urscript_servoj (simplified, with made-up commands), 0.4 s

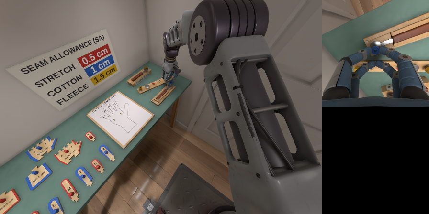R joints -48 60 62 -1 59 -112, 773 541 58, 0 -1 -100, -94 33 -1, 14, tips 18 -14 146, 18 15 146, -18 6 144, -18 -6 143. Torso joints 392. Camera 276 234 573, 46 35 -82, 60 -80 0
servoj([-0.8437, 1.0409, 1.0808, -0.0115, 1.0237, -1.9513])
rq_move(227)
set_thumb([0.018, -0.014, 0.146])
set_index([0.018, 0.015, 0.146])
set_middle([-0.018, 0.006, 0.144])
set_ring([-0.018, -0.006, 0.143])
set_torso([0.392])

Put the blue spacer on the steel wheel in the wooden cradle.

servoj([-0.8438, 1.0530, 1.0808, -0.0120, 1.0122, -1.9508])
rq_move(255)
set_thumb([0.018, -0.005, 0.142])
set_index([0.018, 0.003, 0.141])
set_middle([-0.018, 0.002, 0.142])
set_ring([-0.018, -0.002, 0.141])
